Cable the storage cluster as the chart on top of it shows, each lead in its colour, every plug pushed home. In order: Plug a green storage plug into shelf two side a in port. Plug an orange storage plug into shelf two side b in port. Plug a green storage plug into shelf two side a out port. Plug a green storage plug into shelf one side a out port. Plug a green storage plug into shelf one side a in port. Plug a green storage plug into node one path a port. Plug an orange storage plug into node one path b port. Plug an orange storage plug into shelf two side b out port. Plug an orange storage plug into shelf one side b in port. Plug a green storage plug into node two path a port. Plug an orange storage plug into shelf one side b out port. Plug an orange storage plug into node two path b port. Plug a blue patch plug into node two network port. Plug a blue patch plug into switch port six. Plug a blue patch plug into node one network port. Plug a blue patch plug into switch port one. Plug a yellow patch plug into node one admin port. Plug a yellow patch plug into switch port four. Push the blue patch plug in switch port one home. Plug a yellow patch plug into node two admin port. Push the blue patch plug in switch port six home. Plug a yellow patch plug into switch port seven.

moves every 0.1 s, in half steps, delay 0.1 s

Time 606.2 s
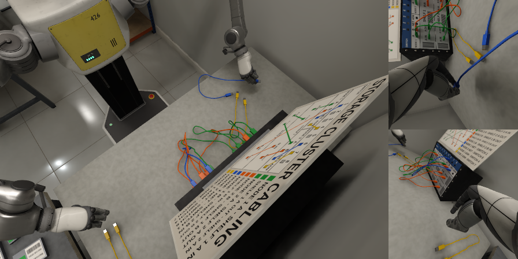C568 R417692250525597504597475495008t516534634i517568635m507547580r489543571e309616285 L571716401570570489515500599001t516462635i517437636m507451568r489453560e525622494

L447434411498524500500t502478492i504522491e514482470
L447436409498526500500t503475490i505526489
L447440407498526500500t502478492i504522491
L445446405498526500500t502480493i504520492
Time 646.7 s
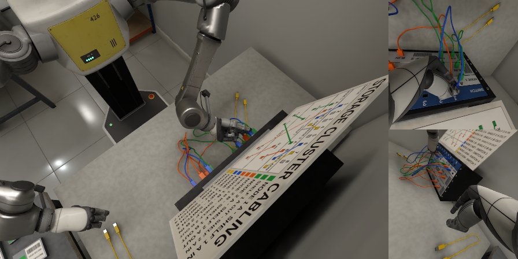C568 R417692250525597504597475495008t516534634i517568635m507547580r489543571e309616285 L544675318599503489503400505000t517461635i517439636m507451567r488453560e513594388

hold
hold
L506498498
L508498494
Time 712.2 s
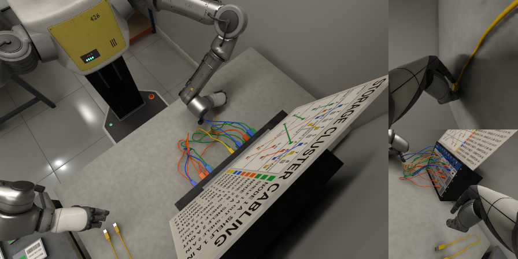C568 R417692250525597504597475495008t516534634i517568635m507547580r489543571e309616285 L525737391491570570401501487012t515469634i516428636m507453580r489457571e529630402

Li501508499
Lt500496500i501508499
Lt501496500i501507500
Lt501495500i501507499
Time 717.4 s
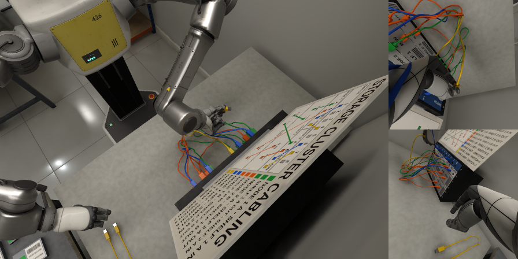C568 R419692250525597504597476495008t516534634i517568635m507547580r489543571e309616285 L523670336572525565498407537000t517460634i517439637m507452567r489454560e509592385

L486496496t505464483
L486496496t505464483
L488496496t505464483
L488498496t505464483
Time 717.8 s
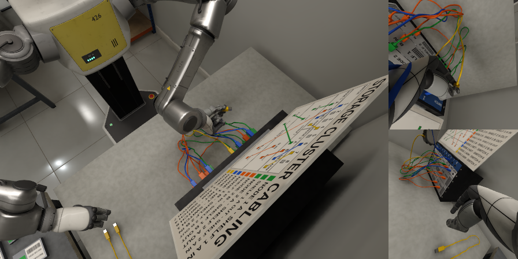C568 R419692250525597504597475495008t516534634i517568635m507547580r489543571e309616285 L523670336572525564499407537000t517460634i517439637m507452567r489454560e510592386

L488498498t505464483
L490498498t505464483
L492496498t505464483
Lt505464483
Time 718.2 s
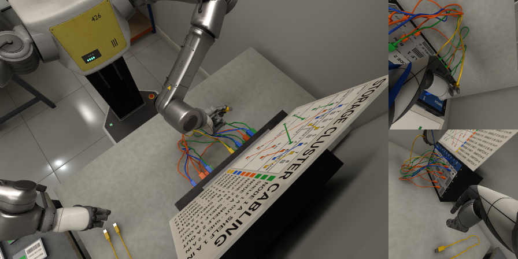C568 R418692250525597504597475495008t516534634i517568635m507547580r489543571e309616285 L524670336573525563499407538000t517460634i517439637m507452567r489454560e510592386

Lt505464483
Lt505464483
R498498502 Lt505464483
Lt505464483
L492498500t505464483
L496500500494506498500t505464483
L502502502490504494500t505464483
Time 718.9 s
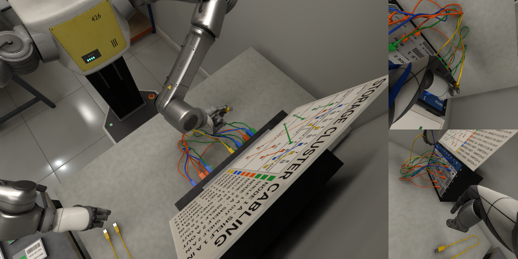C568 R418692250525597504597475495008t516534634i517568635m507547580r489543571e309616285 L524670336574525563500408538000t517460634i517439637m507452567r489454560e511592387

L512506506486502490500t505464483
L522510512482496486500t505464483
L532512518478492482500t505464483
L542514521474488478500t504467485i507537482
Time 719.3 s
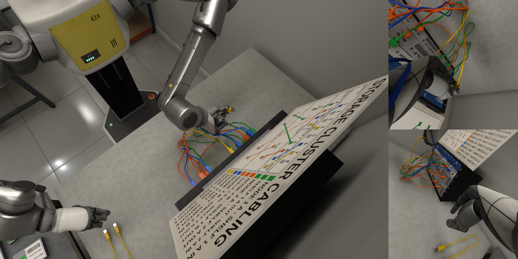C568 R418692250525597504597475495008t516534634i517568635m507547580r489543571e309616285 L528672337574526562491412547000t517460634i517439637m507452567r489454560e513593390

L546516525472486474500t503472488i506532485e516506518
L546518531470484472500t504468486i507535483
L546518533466482470500t504465484i507538480
L547518537464480471500t505463483i508539479
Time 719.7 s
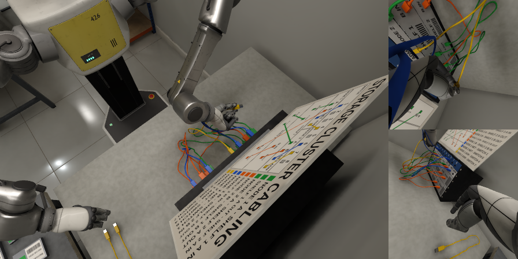C568 R418692250525597504597475495008t516534634i517568635m507547580r489543571e310616285 L536675341572525565472426561000t517461635i517439637m507452567r489454560e516593393

L545518543464480469500t505463482i508540479
L541518547466480468500t505463482
L537520547466480468500t505463482
L527508544466480470500t505463482e512518512
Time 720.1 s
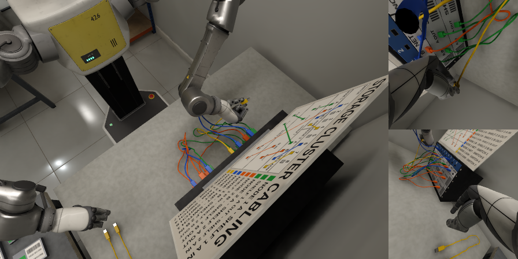C568 R418692250525597504597475495008t516534634i517568635m507547580r489543571e310616285 L546679350568527568447453571000t517460635i517439637m507452567r489454560e522598399

L511490536468482472500t505463482
L498474530472484472500t505463482
L494472526476484476500t505464482
L494478524480486480500t505464482
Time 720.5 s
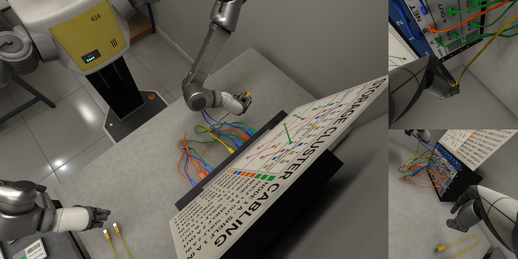C568 R418692250525597504597475495008t516534634i517568635m507547580r489543571e309616285 L549678357565530570431484571000t517460635i517439637m507452567r489454560e524599403

L494484520484490484500t505463482
L496488516488492488500t504467485i507537481
L496490512492494492500t504470487i507534484
L498494508496496494500t502478492i504526490m500499499r500499499
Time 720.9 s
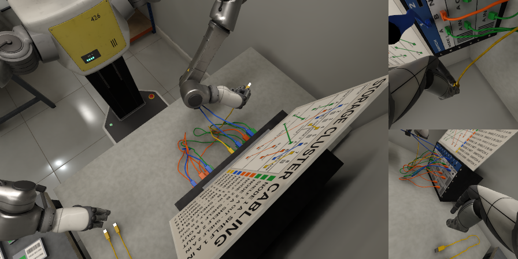C568 R418692250525597504597475495008t516534634i517568635m507547580r489543571e310616285 L548675361563532571425502566000t517460635i517439637m507452567r489454560e525600404

L498498504498498498500t502482494i504522492
Lt502481494
Lt502480493m500500501
hold
